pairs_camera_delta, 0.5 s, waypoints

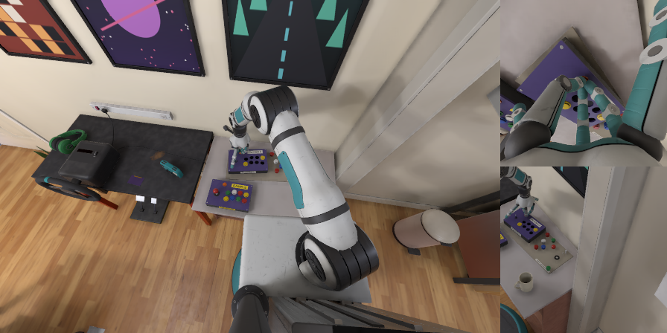R -51 -90 1084, 0 48 88, 100 5 -2, 1, tips 0 -8 147, 112 -37 129, 6 6 149, -7 7 148, -113 -36 129. Camera 970, 0 -49 -87

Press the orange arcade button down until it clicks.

position x=+1 y=+11 z=+16 rotation rx=+0.1 ry=+0.0 rz=+0.1 grip=-1 thumb thumb_x=+0 thumb_y=+14 thumb_z=-7 index index_x=-6 index_y=+2 index_z=+5 middle middle_x=-11 middle_y=-13 middle_z=-7 ring ring_x=+11 ring_y=-13 ring_z=-6 little little_x=+5 little_y=+1 little_z=+4
